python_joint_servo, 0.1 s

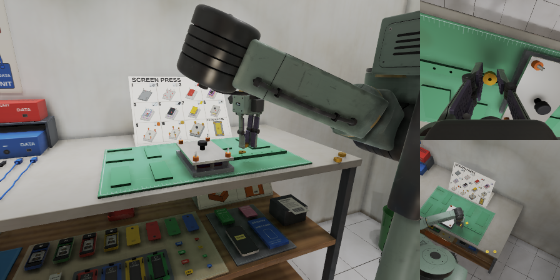R joints -87 109 76 127 67 89 -57, 570 117 79, 0 -1 -100, -26 97 -1, 25. Torso joints 592. Base. Camera -40 462 284, 90 -33 -28, -34 -94 1
arm.servo_j([-1.513, 1.899, 1.328, 2.209, 1.162, 1.555, -0.997])
arm.gripper.move(0.025)
torso.move(0.592)
base.move(0.000, 0.000, 0.000)

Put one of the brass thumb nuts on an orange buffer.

arm.servo_j([-1.596, 1.912, 1.288, 2.163, 1.131, 1.594, -1.356])
arm.gripper.move(0.016)
